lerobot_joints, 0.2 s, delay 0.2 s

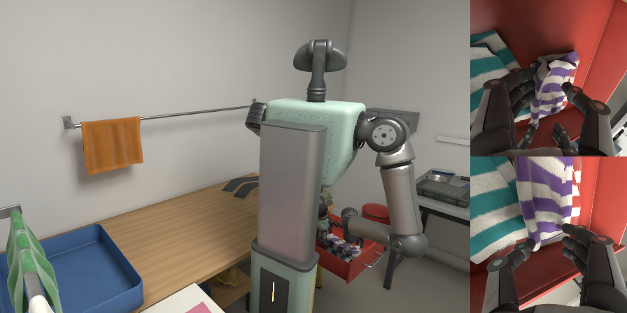R joints -8 24 -52 102 35 -62 35, 380 -125 720, 43 -6 -90, 88 -20 43, 43, tips 0 -31 145, 23 30 147, 0 30 147, -23 30 147. L joints 60 15 -125 95 -29 -53 -38, 406 15 720, 42 -12 -90, 89 -17 43, 44, tips 0 31 145, 23 -30 146, 0 -30 147, -23 -30 147. Torso joints 836. Base. Camera -907 -389 1550, 76 58 -30, 61 -79 1
{"right_j1.pos": -8.1, "right_j2.pos": 23.6, "right_j3.pos": -52.3, "right_j4.pos": 102.3, "right_j5.pos": 35.3, "right_j6.pos": -62.4, "right_j7.pos": 34.9, "right_grip.pos": 34, "right_thumb_x.pos": 0.0, "right_thumb_y.pos": -31.1, "right_thumb_z.pos": 144.8, "right_index_x.pos": 23.0, "right_index_y.pos": 30.0, "right_index_z.pos": 146.8, "right_middle_x.pos": 0.0, "right_middle_y.pos": 30.0, "right_middle_z.pos": 146.6, "right_ring_x.pos": -23.0, "right_ring_y.pos": 29.7, "right_ring_z.pos": 146.7, "left_j1.pos": 60.3, "left_j2.pos": 14.9, "left_j3.pos": -124.7, "left_j4.pos": 94.6, "left_j5.pos": -28.5, "left_j6.pos": -52.8, "left_j7.pos": -38.3, "left_grip.pos": 35, "left_thumb_x.pos": 0.0, "left_thumb_y.pos": 31.3, "left_thumb_z.pos": 144.8, "left_index_x.pos": 23.0, "left_index_y.pos": -30.0, "left_index_z.pos": 146.5, "left_middle_x.pos": 0.0, "left_middle_y.pos": -29.9, "left_middle_z.pos": 146.6, "left_ring_x.pos": -23.0, "left_ring_y.pos": -29.6, "left_ring_z.pos": 146.8, "t1.pos": 836.0, "forward.pos": 0.0, "left.pos": 0.0, "turn_left.pos": 0.0}

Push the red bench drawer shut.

{"right_j1.pos": -8.9, "right_j2.pos": 23.4, "right_j3.pos": -51.5, "right_j4.pos": 103.7, "right_j5.pos": 34.2, "right_j6.pos": -65.1, "right_j7.pos": 34.8, "right_grip.pos": 41, "right_thumb_x.pos": 0.0, "right_thumb_y.pos": -36.8, "right_thumb_z.pos": 144.8, "right_index_x.pos": 23.0, "right_index_y.pos": 35.3, "right_index_z.pos": 146.8, "right_middle_x.pos": 0.0, "right_middle_y.pos": 35.3, "right_middle_z.pos": 146.6, "right_ring_x.pos": -23.0, "right_ring_y.pos": 35.2, "right_ring_z.pos": 146.7, "left_j1.pos": 59.9, "left_j2.pos": 15.8, "left_j3.pos": -122.8, "left_j4.pos": 95.8, "left_j5.pos": -32.2, "left_j6.pos": -52.0, "left_j7.pos": -36.9, "left_grip.pos": 42, "left_thumb_x.pos": 0.0, "left_thumb_y.pos": 37.9, "left_thumb_z.pos": 144.8, "left_index_x.pos": 23.0, "left_index_y.pos": -36.2, "left_index_z.pos": 146.4, "left_middle_x.pos": 0.0, "left_middle_y.pos": -36.0, "left_middle_z.pos": 146.6, "left_ring_x.pos": -23.0, "left_ring_y.pos": -36.1, "left_ring_z.pos": 146.8, "t1.pos": 836.0, "forward.pos": 0.0, "left.pos": 0.0, "turn_left.pos": 0.0}
